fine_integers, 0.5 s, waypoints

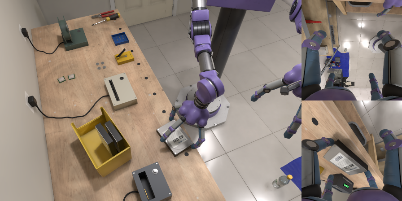R 801 -196 907, 25 -26 -93, 72 69 1, 144, tips 0 -83 179, 115 0 176, 1 81 179, -116 0 177. L 780 132 1177, 0 2 -100, -15 -99 -2, 195, tips 0 110 179, 110 0 179, 0 -110 179, -110 0 179. Camera 1273 -239 1787, -57 -12 -81, -20 98 -1
80117,-19591,90683,11027,25674,-1949,14418,0,-8315,17898,11543,-1,17637,72,8062,17871,-11569,-1,17670,77978,13215,117696,-31143,2396,25,19540,0,10978,17882,10986,0,17877,2,-10985,17878,-10986,-2,17877

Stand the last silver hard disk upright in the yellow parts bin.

80119,-19642,91168,10989,25746,-2022,15877,0,-8735,17902,13494,-1,16593,-38,9110,17880,-13184,-1,16813,77979,13217,117700,-31142,2396,24,19540,0,10979,17881,10987,0,17877,2,-10987,17877,-10987,-2,17877
